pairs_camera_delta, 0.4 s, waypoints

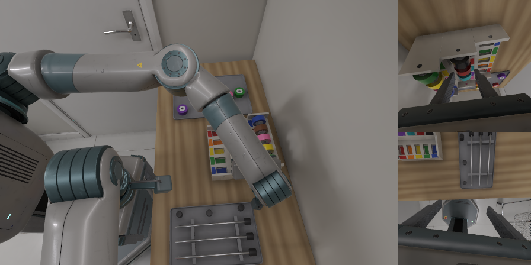R -134 178 473, 3 48 88, -11 87 -47, 128. L 156 69 683, -1 -21 98, -100 8 0, 55. Base. Camera 1556, -3 -48 -88

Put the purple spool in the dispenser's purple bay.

R: position x=-1 y=+0 z=+0 rotation rx=+0.0 ry=+0.1 rz=+0.0 | L: position x=-64 y=-82 z=-24 rotation rx=-0.4 ry=-0.1 rz=+0.0
